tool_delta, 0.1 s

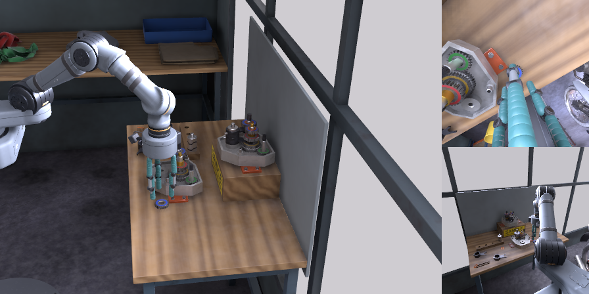R -160 965 1427, -1 100 0, 30 0 -96, 50. Base. Camera 1020, 1 49 87, 100 -2 0

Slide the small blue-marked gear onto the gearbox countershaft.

R500500513499501500500 B500500500
